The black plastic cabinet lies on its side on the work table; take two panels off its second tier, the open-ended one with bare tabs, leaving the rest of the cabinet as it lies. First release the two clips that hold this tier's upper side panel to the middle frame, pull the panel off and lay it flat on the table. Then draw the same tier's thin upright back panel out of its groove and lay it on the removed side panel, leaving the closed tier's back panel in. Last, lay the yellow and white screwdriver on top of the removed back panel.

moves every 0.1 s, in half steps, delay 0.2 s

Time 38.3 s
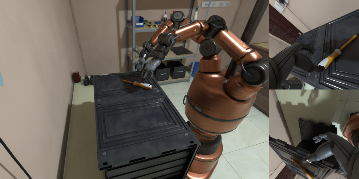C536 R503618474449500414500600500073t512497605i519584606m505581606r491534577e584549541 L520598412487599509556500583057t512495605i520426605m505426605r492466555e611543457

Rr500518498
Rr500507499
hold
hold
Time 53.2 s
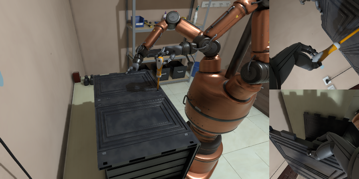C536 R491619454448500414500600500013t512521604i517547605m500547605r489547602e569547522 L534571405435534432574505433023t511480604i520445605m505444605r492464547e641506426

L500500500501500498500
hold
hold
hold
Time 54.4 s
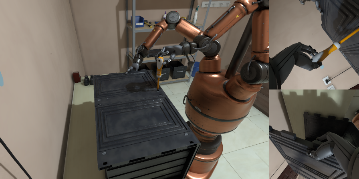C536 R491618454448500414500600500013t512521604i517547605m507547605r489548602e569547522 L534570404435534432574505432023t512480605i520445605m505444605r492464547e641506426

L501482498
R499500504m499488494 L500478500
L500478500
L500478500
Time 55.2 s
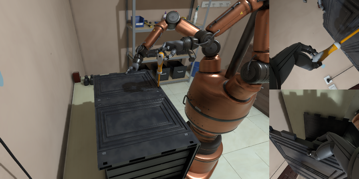C536 R491618454448500414500600501013t511521604i517547605m501547605r489548602e569547522 L534565404435535432574505433023t512480605i520445605m505444605r492464547e645505424

hold
hold
L499500502
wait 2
L498498501
R499502504m504485492 L485494496
L467490491499500502500
R499504504 L443490483499500504500
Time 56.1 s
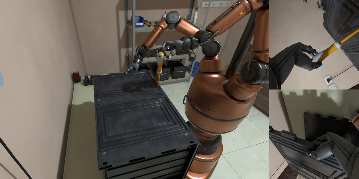C536 R491618454448500414500600501013t511521604i517547605m501547605r489548602e569547522 L534565404435534432574505433023t512480605i520445605m505444605r492464547e645505425

L423492478500500506500
Rm503486492r500494498 L408496472502500507500
R499502504 L402496472500500506500
L400498472500500506500
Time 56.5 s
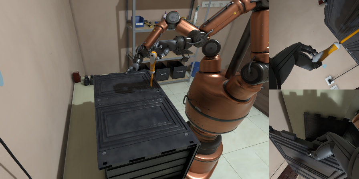C536 R491619454448500414500600501013t511521604i517547605m502547605r489547602e569547522 L523563401435533432574507433023t512480605i520445605m505444605r492464547e635506423

L400500472500502508500
L400500472502502509500
L400500472502502507500
L400504472500500506500
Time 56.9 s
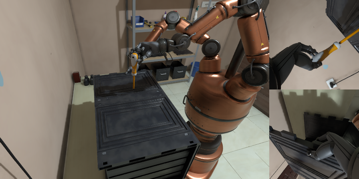C536 R491619454448500414499600501013t511521604i517547605m500547605r488547603e569547522 L501562394433530432573511433023t512480605i520445605m505444605r492464547e616513420

L402508472500500508500
L411514477500502508500
L423514478500502506500
L440510484
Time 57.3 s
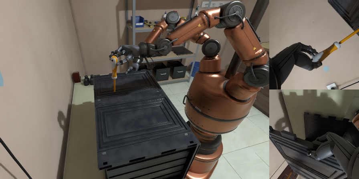C536 R491619454448500414499600501013t511521604i517546605m500547605r488547603e569547522 L480564388432527432573515433023t512480605i520445605m505444605r492464547e599524415

L459508491
L478504496499500502500
hold
hold
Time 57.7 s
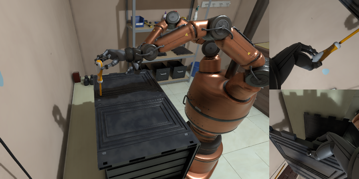C536 R491619454448500414499600501013t511521604i517546605m501547605r488547603e569547522 L466566384431525432572517433023t512480605i520445605m505444605r492464547e589535410

hold
L501504504
R501504504 L500510506
L498512506
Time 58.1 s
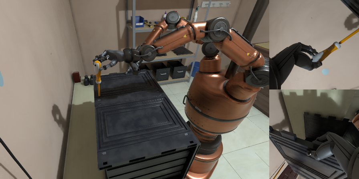C536 R491619454448500414499600501013t511521604i517546605m501547605r488547603e569547522 L466566384431525432572518433023t512480605i520445605m505444605r492464547e588536410

L499510504
L499506502
hold
hold
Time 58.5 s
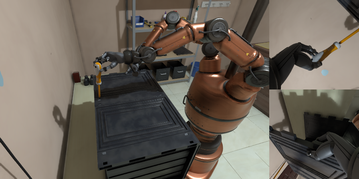C536 R491619454448500414499600501013t511521604i517546605m501547605r488547603e569547522 L465569385431525432572518433023t512480605i520445605m505444605r492464547e587537411

hold
L499502502
R498504506 L499504502
L499506502
L499506502t504474491m500513495
L498506501
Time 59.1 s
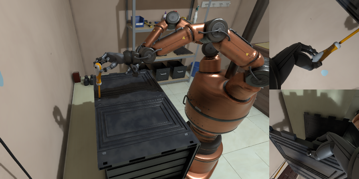C536 R490619454449500414499600501013t511521604i517546605m501547605r488547603e569547522 L465570385431525432572518433023t512480605i520445605m505444605r492464547e587538411

L498506501
L498506501
L498506501
L498508501500500500500
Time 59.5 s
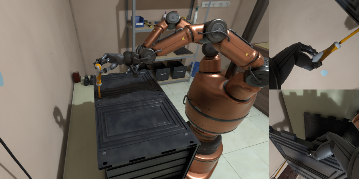C536 R490619454449500414499600500013t511521604i517546605m501547605r488547603e569547522 L465570385430524432572518433023t512480605i520445605m505444605r492464547e587538411

hold
L500508500
L500510500
L498510501
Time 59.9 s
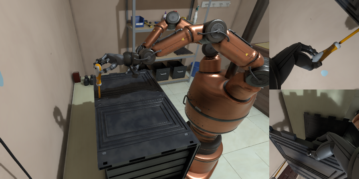C536 R490619454449500414499600501013t511521604i517546605m501547605r488547603e569547522 L465571385430524432572519433023t512480605i520445605m505444605r492464547e587539412

L498512501
hold
L498514499
hold
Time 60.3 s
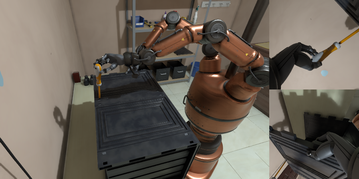C536 R491619454449500414499600501013t511521604i517546605m501547605r488547603e569547522 L465571385430524433571519433023t512480604i520445605m505444605r492464547e586539412

Rt506545474i500476486m504485492 L498514501
L498516501
R498500501500500500500 L498500501500500500500
Rm503487492r502494498 L498500499501500498500
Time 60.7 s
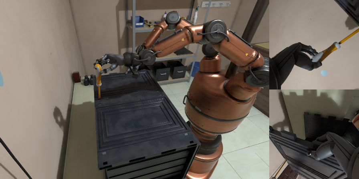C536 R491619454448500414499600501013t511521604i517546605m501547605r488547603e569547522 L465571385430524433571519433023t511480604i520445605m505444605r492464547e586539412

hold
Lt506474491
Rm504485491r501493497
hold
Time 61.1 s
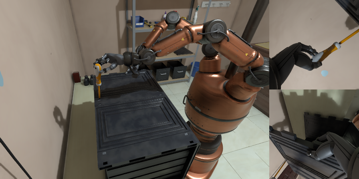C536 R490619454449500414499600501013t511521604i516547605m500547605r489547603e569547522 L465571385430524433571519433023t512480604i520445605m505444605r492464547e587539412

Rm503486492
Rm501488494 L500506500501500498500
R497502503m500490495
hold
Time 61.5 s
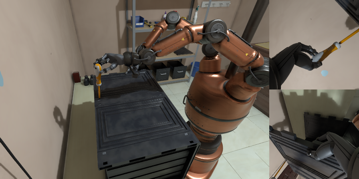C536 R490619454449500414499600501013t511521604i516547605m504547605r489547603e569547522 L465571385430524433571519433023t512480605i520445605m505444605r492464547e587539412

R497502505 L498506499
Rm501488494 L498502499
L501494498
L502486499
R499502504m499491496 L502480501
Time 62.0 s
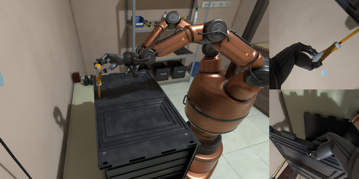C536 R490619454449500414499600500013t511521604i517547605m504547605r489547603e569547522 L465571385430524433571519433023t513480605i520445605m505444605r492464547e587538411

L502478501
L502478499
Rm500489495 L502484501t501473490
hold
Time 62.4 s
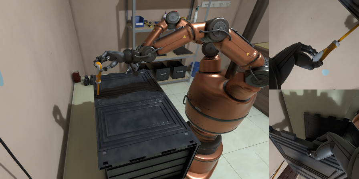C536 R490619454449500414499600500013t511521604i517547605m504547605r489547603e569547522 L466567385430525433572518433023t516480605i520444605m505445605r492464547e588536411

R499502504
hold
L500500500t500474491
L503502497
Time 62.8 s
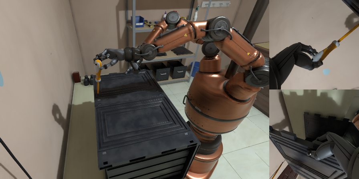C536 R490619454449500414499600501013t511521604i517547605m505547605r489547603e569547522 L466565385430525433572518433023t515480605i520444605m505445605r492464547e588535410

L507508489
L510514486
R499504504 L509514488
L506512493
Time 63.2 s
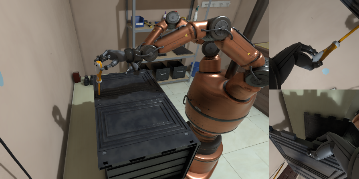C536 R490619454449500414499600501013t511521604i517547605m505547605r489547603e569547522 L467567383430525433572518433023t514480605i520444605m505444605r492464547e589535410

L501510498
L498508499
Rt507545474m499490495
hold
